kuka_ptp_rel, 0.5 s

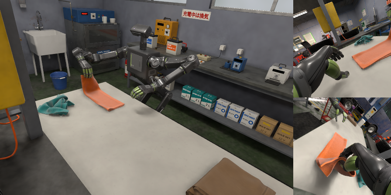R joints 72 32 -47 77 -77 90 131, 517 -111 942, -2 15 -99, -3 99 15, 0, tips 17 44 122, 23 59 126, 5 56 125, -13 51 121, -27 53 109. L joints 34 114 -66 136 -68 -22 171, 388 329 903, 53 -36 -77, -81 4 -58, 54, tips 15 -12 124, 21 -81 126, 3 -81 126, -13 -82 122, -28 -84 109. Torso joints 305. Base. Camera 1199 1222 1549, -64 -61 -47, -72 69 8

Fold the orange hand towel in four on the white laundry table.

R: PTP_REL {A1 0.76, A2 -0.55, A3 -0.44, A4 -0.10, A5 -0.49, A6 0.35, A7 0.76}
L: PTP_REL {A1 0.03, A2 0.00, A3 -0.04, A4 -0.02, A5 -0.07, A6 0.01, A7 0.07}
L: GRIP(54.6)
